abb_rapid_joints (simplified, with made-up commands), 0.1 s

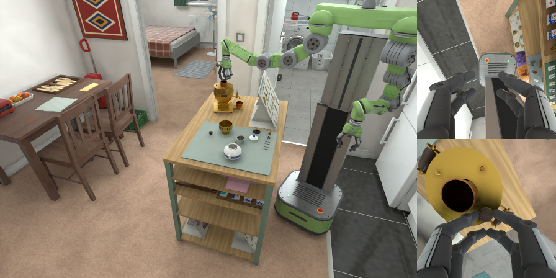R joints 86 48 15 47 127 140 142, 125 -796 1083, 1 0 -100, -21 -98 0, 22, tips 18 -19 146, 18 18 146, -18 7 143, -18 -7 143. L joints -20 -37 11 133 129 137 -121, 237 133 935, 0 0 -100, 0 -100 0, 40, tips 18 28 146, 18 -28 146, -18 -28 146, -18 28 146. Torso joints 844. Base. Camera 1587 211 1794, -63 -51 -58, -62 78 -2
T_ROB_R: MoveAbsJ [86.4,47.7,14.9,46.9,126.6,140.1,141.8], v10, fine, tool0;
T_ROB_R: g_MoveTo 21.7;
T_ROB_R: Set_thumb [17.8,-19.4,146.3];
T_ROB_R: Set_index [18.4,18.3,146.0];
T_ROB_R: Set_middle [-18.4,7.1,142.5];
T_ROB_R: Set_ring [-18.4,-7.0,142.6];
T_ROB_L: MoveAbsJ [-20.3,-37.0,11.5,133.1,128.8,136.7,-121.1], v10, fine, tool0;
T_ROB_L: g_MoveTo 40.0;
T_ROB_L: Set_thumb [18.4,28.2,146.4];
T_ROB_L: Set_index [18.4,-27.8,146.3];
T_ROB_L: Set_middle [-18.4,-27.8,146.3];
T_ROB_L: Set_ring [-18.4,27.8,146.3];
Set_torso [843.9];
Set_base [0.0,0.0,0.0];

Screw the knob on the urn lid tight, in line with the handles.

T_ROB_R: MoveAbsJ [86.5,49.1,15.0,44.2,128.3,137.8,129.5], v150, fine, tool0;
T_ROB_R: g_MoveTo 24.0;
T_ROB_R: Set_thumb [17.8,-20.4,146.3];
T_ROB_R: Set_index [18.4,20.3,146.0];
T_ROB_R: Set_middle [-18.4,9.1,142.6];
T_ROB_R: Set_ring [-18.4,-9.0,142.6];
T_ROB_L: MoveAbsJ [-20.4,-37.0,11.5,133.1,128.7,136.8,-121.0], v10, fine, tool0;
T_ROB_L: g_MoveTo 39.9;
T_ROB_L: Set_thumb [18.4,28.0,146.3];
T_ROB_L: Set_index [18.4,-27.5,146.3];
T_ROB_L: Set_middle [-18.4,-27.5,146.3];
T_ROB_L: Set_ring [-18.4,27.5,146.3];
Set_base [-0.1,0.0,0.0];
